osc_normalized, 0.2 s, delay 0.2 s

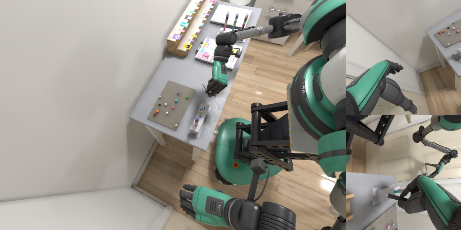R 383 -62 924, 47 40 -79, -52 85 12, 0, tips 15 37 125, 16 57 126, 7 45 63, -11 43 56, -22 42 51. L 355 347 1017, 0 0 -100, -100 0 0, 96, tips 15 12 123, 21 -106 124, 4 -106 125, -13 -107 122, -28 -104 102. Base. Camera 405 320 1537, 17 -36 -92, -97 -22 -10

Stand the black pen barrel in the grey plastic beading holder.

[0.010, 0.073, -0.027, 0.097, -0.158, 0.124, 1.00, 0.000, 0.000, 0.000, 0.000, 0.000, 0.000, 0.000, 0.000, 0.000, 0.000, 0.000, 0.000, 0.000, 0.000, 0.000, 0.000, 0.000, 0.000, 0.000, 0.000, 0.000, -1.00, 0.000, 0.000, 0.000, 0.000, 0.000, 0.000, 0.000, 0.000, 0.000, 0.000, 0.000, 0.000, 0.000, 0.000, 0.000, 0.000, 0.000, 0.000]
